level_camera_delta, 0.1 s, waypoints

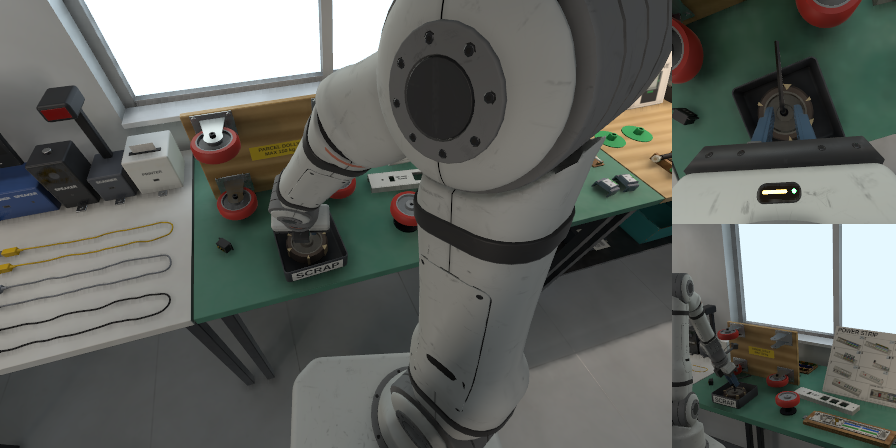R -70 557 427, -2 91 42, 100 1 3, 28. Camera 633, 0 78 62, 100 0 0

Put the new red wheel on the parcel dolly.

R520460500500500500540
